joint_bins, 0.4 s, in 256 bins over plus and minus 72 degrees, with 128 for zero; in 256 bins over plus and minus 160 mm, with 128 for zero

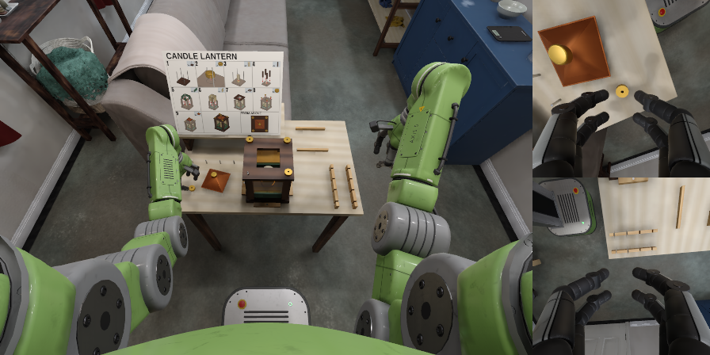R joints 20 -9 88 36 116 153 101, 494 -348 1092, 0 0 -100, 100 -8 0, 32, tips 18 -24 147, 18 24 147, -18 23 146, -18 -23 146. L joints 13 22 4 69 141 117 98, 547 305 862, 0 0 -100, -87 50 0, 35, tips 19 25 146, 18 -25 147, -18 -26 147, -18 26 146. Torso joints 828. Base. Camera 101 0 1658, 50 0 -87, 0 -100 0

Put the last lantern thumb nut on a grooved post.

128 128 128 128 128 128 128 65 128 128 128 128 128 128 128 128 128 128 128 128 130 133 123 120 135 116 132 70 128 128 128 128 128 128 128 128 128 128 128 128 128 128 128 128
